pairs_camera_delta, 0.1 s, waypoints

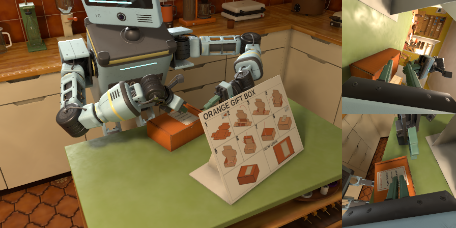R 47 -19 1250, 53 33 78, 68 40 -62, 5. L 147 -13 1266, -74 59 -31, -29 -70 -65, 35. Base. Camera 762, -2 -86 -51

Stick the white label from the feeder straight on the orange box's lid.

R: position x=-71 y=-7 z=-24 rotation rx=+0.0 ry=-0.1 rz=+0.0 grip=+30 | L: position x=+19 y=-36 z=+2 rotation rx=+0.1 ry=+0.0 rz=+0.1
